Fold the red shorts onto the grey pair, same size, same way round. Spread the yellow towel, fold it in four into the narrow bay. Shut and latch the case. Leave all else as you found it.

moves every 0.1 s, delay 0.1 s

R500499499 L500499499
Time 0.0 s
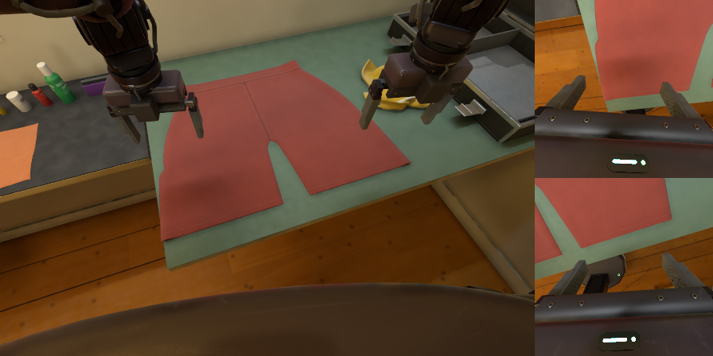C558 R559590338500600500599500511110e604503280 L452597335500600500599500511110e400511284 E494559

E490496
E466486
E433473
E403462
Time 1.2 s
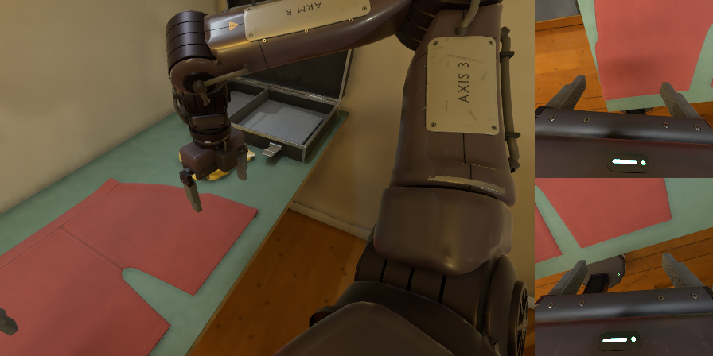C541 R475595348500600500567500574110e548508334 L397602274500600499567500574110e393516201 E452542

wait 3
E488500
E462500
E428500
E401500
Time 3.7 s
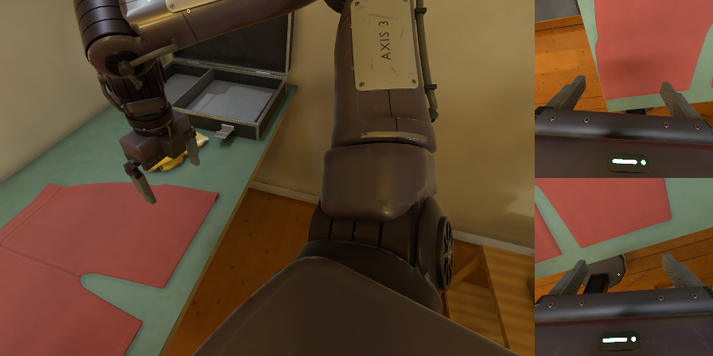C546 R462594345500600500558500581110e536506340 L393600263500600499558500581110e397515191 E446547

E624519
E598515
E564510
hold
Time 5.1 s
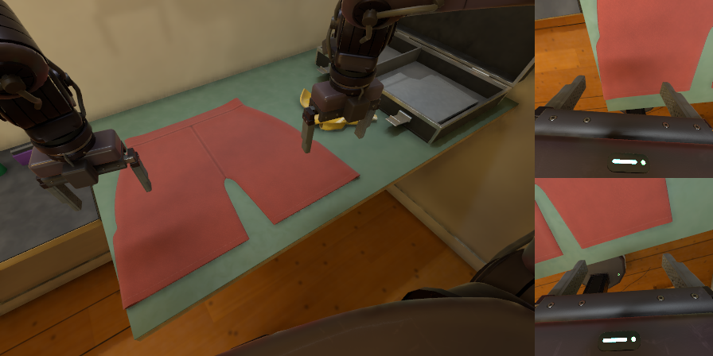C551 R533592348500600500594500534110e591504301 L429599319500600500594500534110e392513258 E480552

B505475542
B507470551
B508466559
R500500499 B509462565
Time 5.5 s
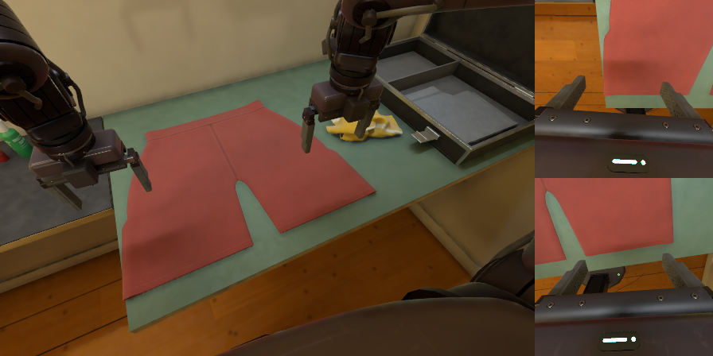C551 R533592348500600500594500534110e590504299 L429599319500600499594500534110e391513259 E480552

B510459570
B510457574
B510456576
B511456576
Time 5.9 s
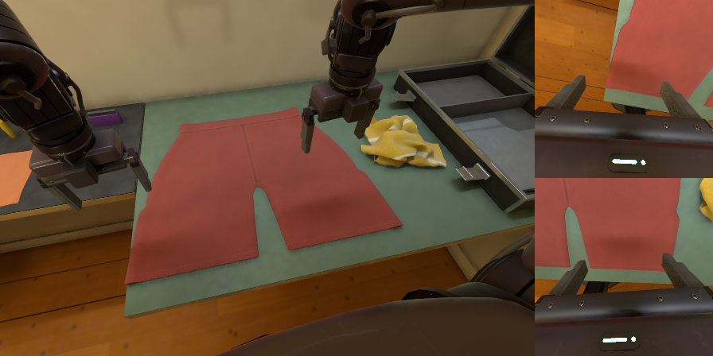C551 R532592348500600500594500534110e590504302 L429599319500600499594500534110e392513257 E480552

B511457576
B511458573
B510460569
B509464563
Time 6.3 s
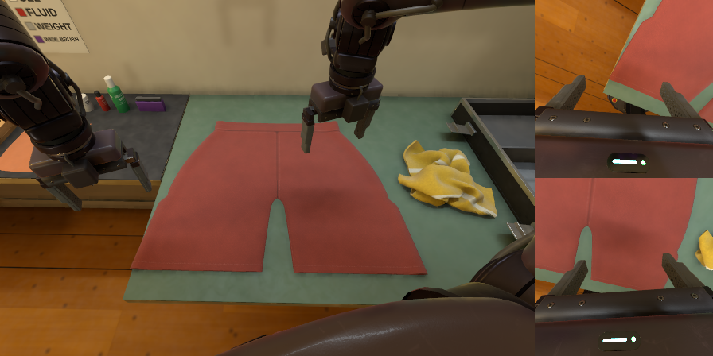C551 R532592348500600500594500534110e590504302 L429599319500600499594500534110e391513257 E480552

B507468556
B506472547
B505477539
B503484529
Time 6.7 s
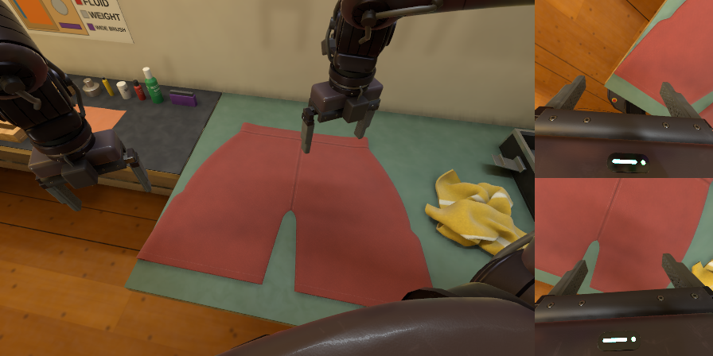C551 R532592348500600500594500534110e590504300 L429599319500600499594500534110e391513257 E480552

B502490518
B501495508
hold
hold
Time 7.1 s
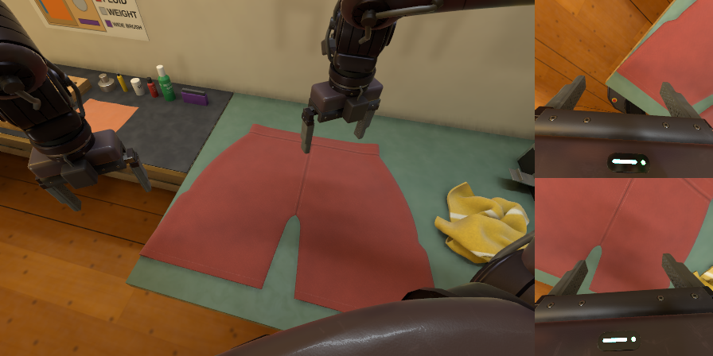C551 R532592347500600500594500534110e590504302 L429599319500600499594500534110e391513256 E480552

hold
hold
hold
R501499500
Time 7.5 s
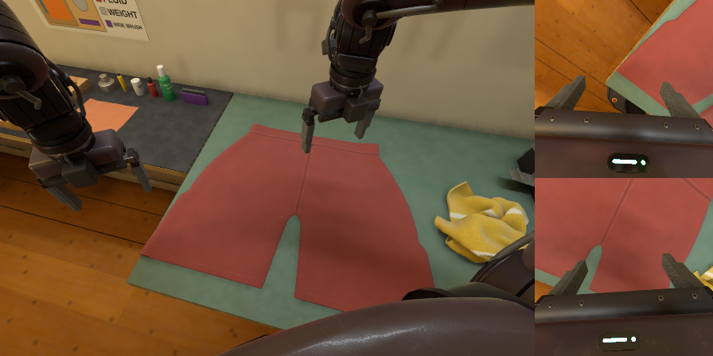C551 R532592348500600500594500534110e590504302 L429599319500600499594500534110e392513257 E480552

R503498503502501501500
R507496507503502502500
R512495511505503502500
R517494516507505503500
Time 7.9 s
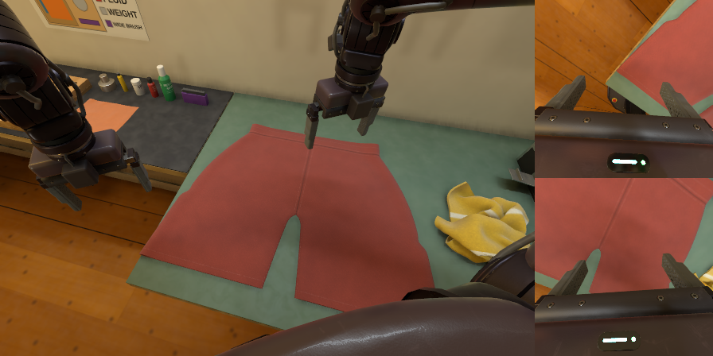C551 R534591350498600502594501533110e592505301 L429599319500600499594500534110e392513257 E480552

R521493520508506504500
R525493522508507505500
R528494523509507505500
R531496523510508505500
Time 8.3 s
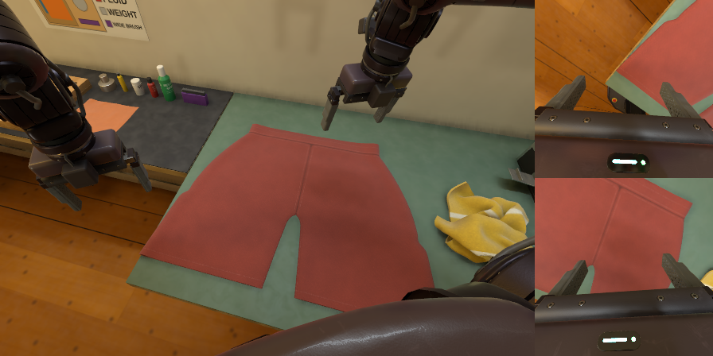C551 R545588360492598515597504523110e601510296 L429599319500600499594500534110e392513257 E480552

R533498523511509505500
R534502522511509506500
R533506520510509506500
R530511519509509505500e517535490
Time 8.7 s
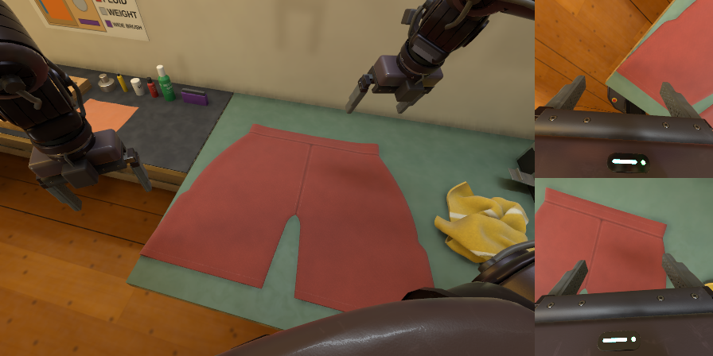C551 R560589371486594532599511511110e612523290 L429599319500600499594500534110e391513257 E480552

R524516518508509505500e513536492
R517521516507507505500e509542496
R509525514506506504500
R500528513506505504500e499548503 Le501501502
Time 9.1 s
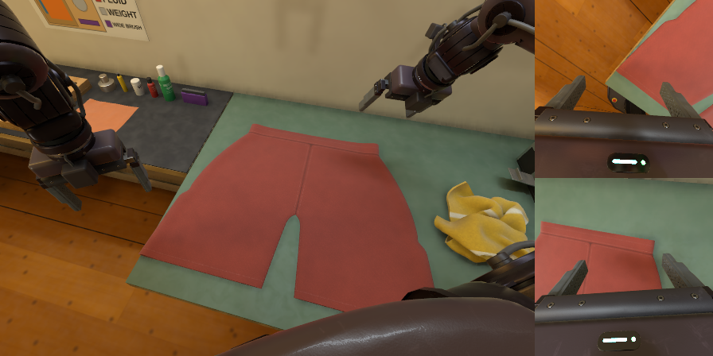C551 R569597379483588544598518501110e619542286 L429599319500600499594500534110e391513257 E480552

R490529512505503504500e494553506
R479527512504501503500e487548512
R470525511503499502500e482545515
R460521511504497501500e476544518
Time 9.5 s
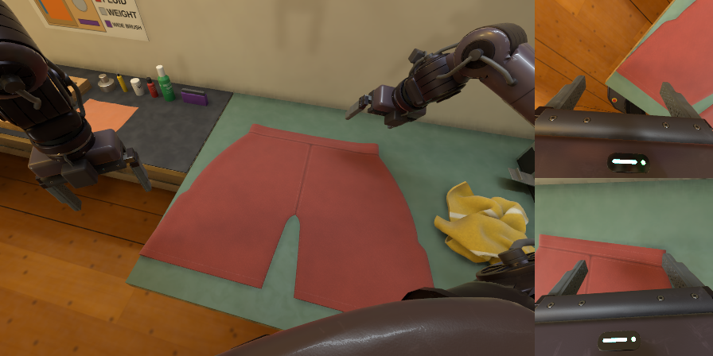C551 R565609385481585550597523498110e616563289 L429598319500600499594500534110e391513257 E480552

R454517510504496501500e472539520
R450512509503495500500e470532521
R448507507504494499500e468526522
R446502505504494499500e467522521
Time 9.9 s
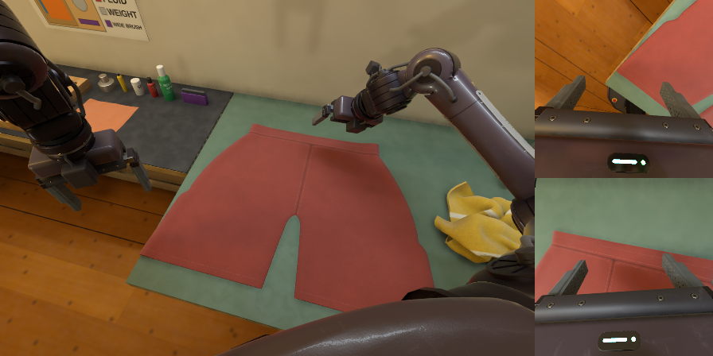C551 R542618391476582553597524507110e605580297 L429599319500600499594500534110e391513256 E480552

R448498503504493499500e467517520
R451494502504493498500e469513518
R456493500504494498500e471510516
R461492499504495498500
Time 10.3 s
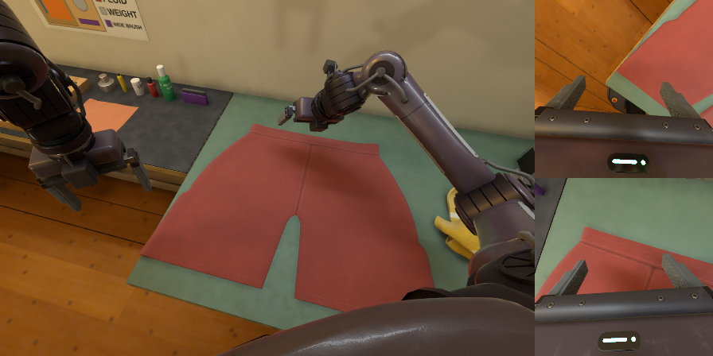C551 R520617393473579555596521518110e591588306 L429599319500600499594500534110e392513256 E480552

R467492499504495498500
R474492498503496499500
R483494498502497499500
R491496498
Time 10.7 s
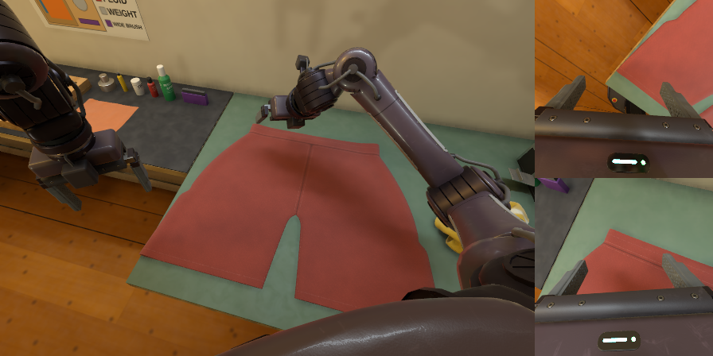C551 R508614393471577557595517525110e582589311 L429598319500600499594500534110e392513256 E480552

R496497499
hold
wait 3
R500499498
R500499497
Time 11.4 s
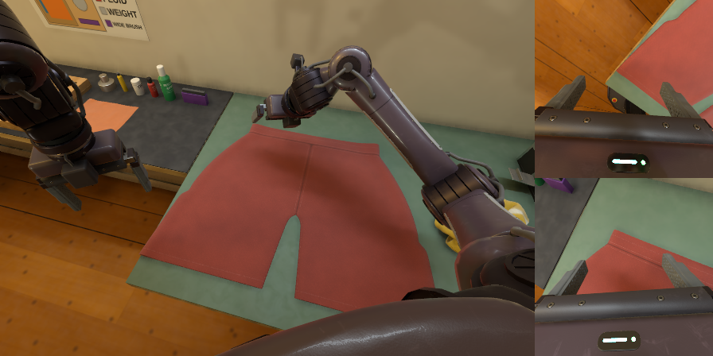C551 R505613393471577557595517526110e580589312 L429598319500600499594500534110e392513256 E480552

R501498497501500500500
hold
R500499499
hold
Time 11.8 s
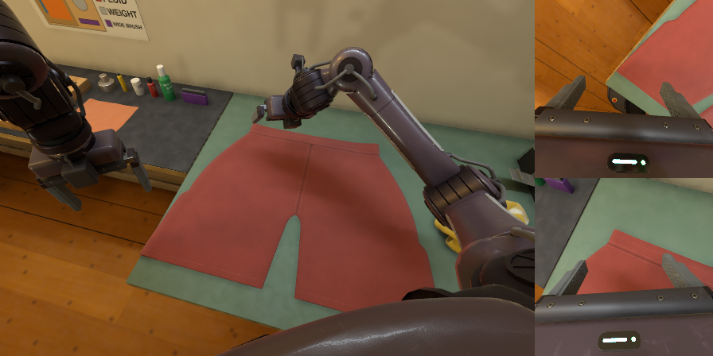C551 R505613392471577557595516527110e581590311 L429598319500600499594500534110e392513256 E480552

R498500501499501500495 L500501498500501500495
R496500506497503499500 L502503497500503500500e503497502
R493501511494505498486 L503507497500506500486e503497502
R490503515492507498500 L504511496501510500500e502501503
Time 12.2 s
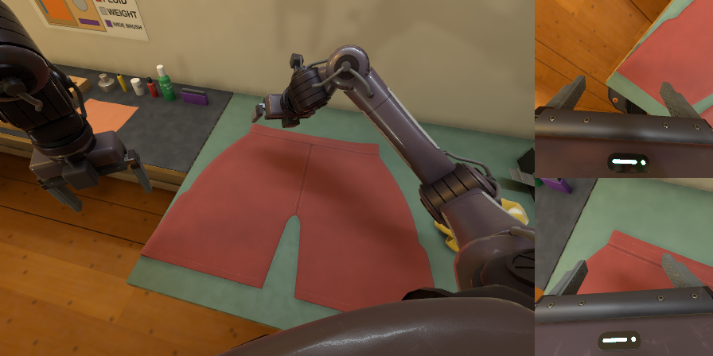C551 R504614394472578556596516524109e578589313 L430599318500600499595501532110e392513256 E480552

R488505516491508497490 L505515495500511500482
R488506515490509497500 L505517494500511500500
R490507514490509497491 L506519494501512500490
R492508512491509497500 L506520494501511499500
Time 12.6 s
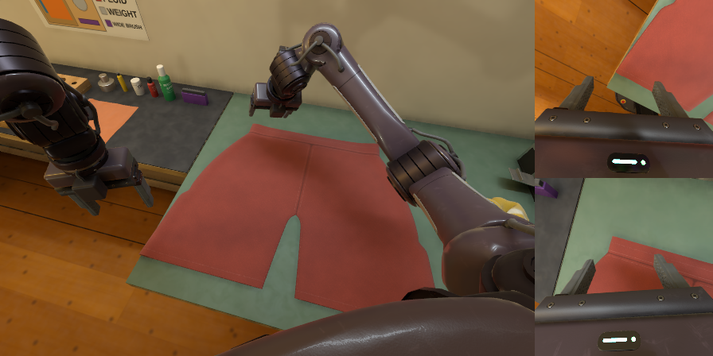C551 R500616400480585549598516512086e563583321 L432605317499600499598501519086e392514258 E480552

R493509511491509497490 L506521494500511499491
R493511509491509497500 L505523494500511500500
R495512508490508496491 L506524495500511500490e503508510
R496513506490508497500 L506525495500511500500e504509511
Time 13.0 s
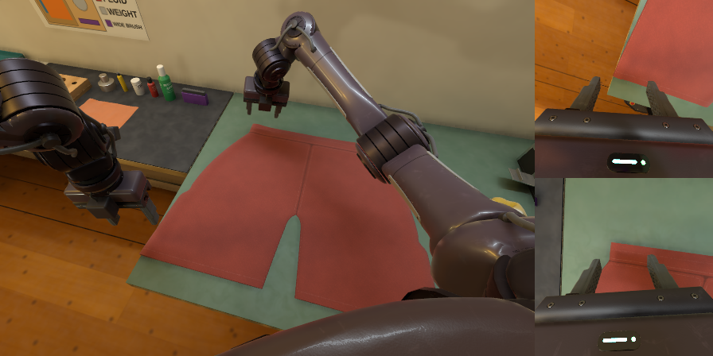C551 R496621407492593535599511494067e549574326 L434616315500600500600500499067e392518260 E480552

R497516505491509497491 L505527494501511500491e504511511
R499521505491509497500e461470498 L506529494501511500500
R500522502492507497495e468477497 L505528495500509500496
R500521497493505498500e481493495 L504523496500507500500
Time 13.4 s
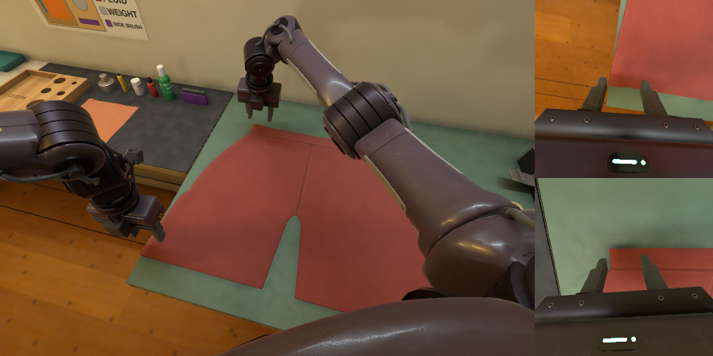C551 R494629411500598521598504480049e533561328 L437628312500600500598500482048e393522264 E480552

R501514496495504498500e492504497 L503515497501504500500
R502507496 L502506498501502500500
hold
hold
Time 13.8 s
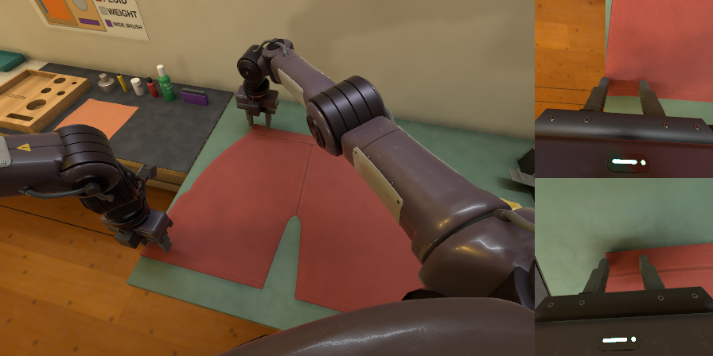C552 R494636410504599512597500474044e528559326 L438636311500600500597500474044e394526267 E480552

hold
hold
R502499496 L500499499
R503498495 L500498499
R503498495
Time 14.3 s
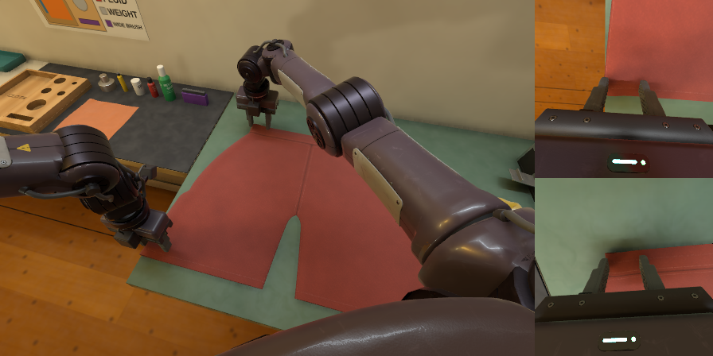C551 R494636410504599513597500475044e528559326 L438636311500600500597500474044e394526267 E480552

hold
hold
hold
R501501496 L501503498
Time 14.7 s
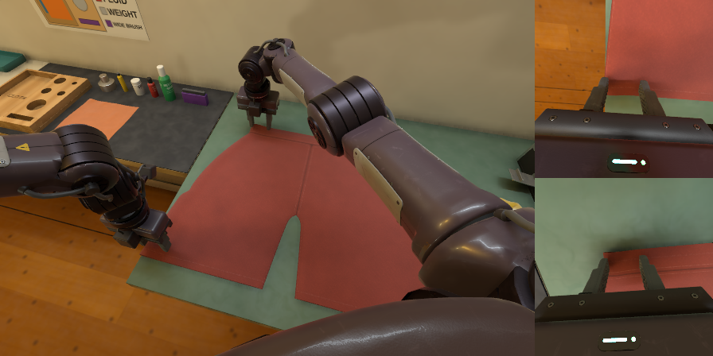C551 R494636410504599513597500474044e528559326 L438636311500600500597500474044e394525267 E480552

R502505496 L501505498
R502508496 L501506498
R502508497501500501500 L502506498499500500500
R501506497
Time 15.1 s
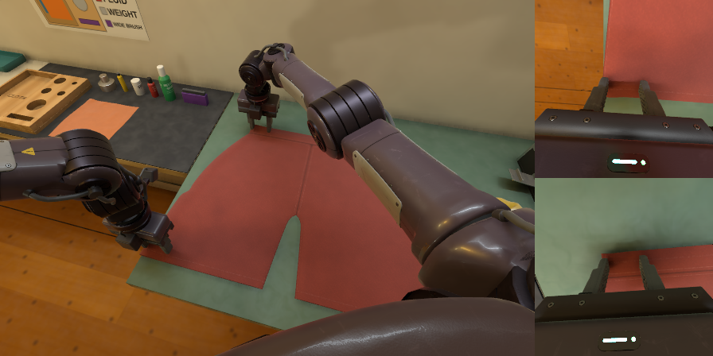C551 R495639410504599513597500474044e528561326 L438638311500600500597500474044e394527267 E480552

R502504497
L500500499
L500501500
L500501500
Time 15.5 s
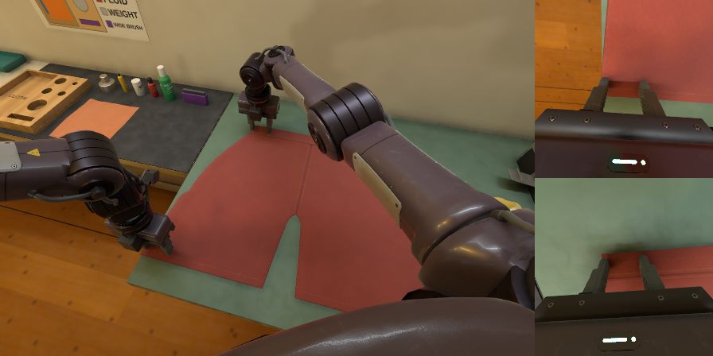C551 R495639410503599514597501475044e528562327 L438639311500600499597500474044e394527268 E480552

L501501500
R501503496
L501501499
hold
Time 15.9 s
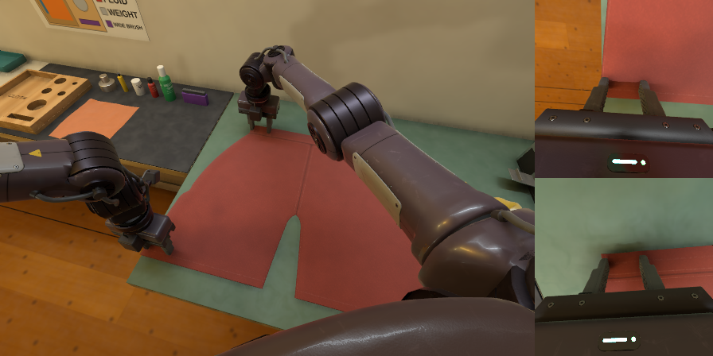C551 R495639410503599514597500474044e528562327 L438639311500600499597500474044e394528269 E480552

L500500499
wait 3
L500501500
hold
L500501499
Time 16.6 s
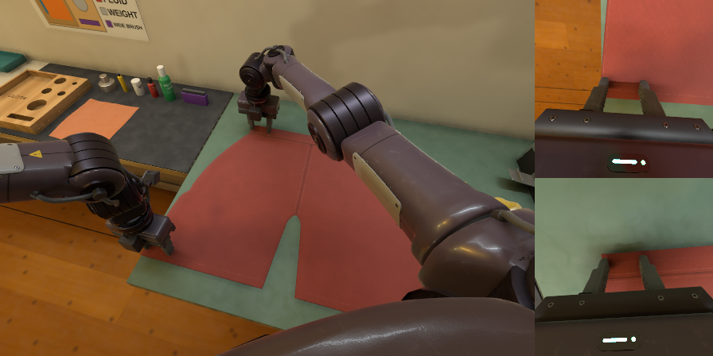C551 R495639410503599514597500475044e528562327 L438640311500600500597500474044e394528269 E480552

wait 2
L500502499
R502504497
L500501499
hold
R501503497500500500492 L500502499500500500491
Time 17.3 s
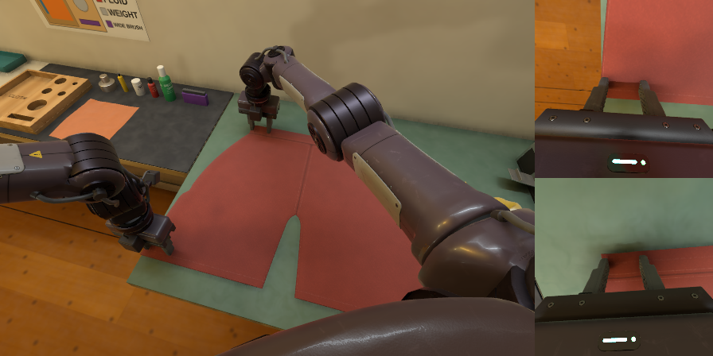C551 R495639410503599514597500475044e528562327 L438640311500600500597500474044e394528269 E480552

hold
hold
L500501499
L500501499500500500503
L500502499
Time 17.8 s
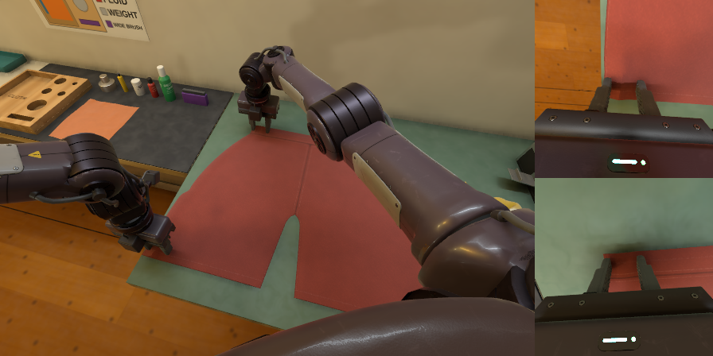C551 R494639410503599514597500475037e528562327 L438640311500600500597500474036e394528269 E480552

R501504497500500500495 L500502499500500501496
R502503497
hold
hold
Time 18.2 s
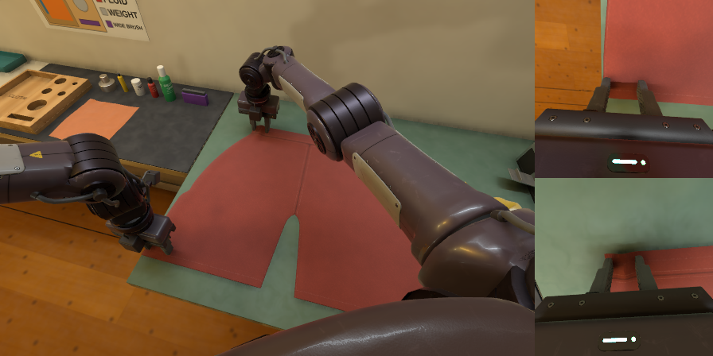C551 R495639410504599514597500475032e528562327 L438640311500600500597500474039e394528269 E480552

hold
hold
R501503497500500500494 L499501499500500500493
hold
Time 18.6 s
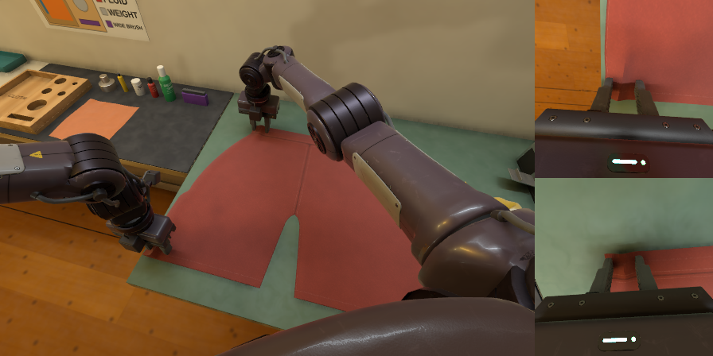C551 R495639410503599514597500475032e528562327 L438640311500600500597500474026e394528269 E480552

L500502499
hold
L500502499
hold
R501504497500500501494 L500502499499500500495
